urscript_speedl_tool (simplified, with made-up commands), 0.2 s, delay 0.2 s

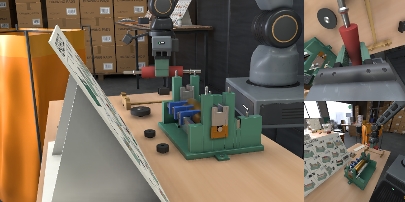R 25 183 1049, 0 100 0, 2 0 100, 31. Base. Camera 297, -1 25 97, 100 3 0

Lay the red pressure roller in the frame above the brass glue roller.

speedl(in_tool([-0.139, -0.207, -0.096, -0.02, 0.03, 1.28]), a=5)
rq_move(202)
set_base([0.000, 0.000, 0.00])
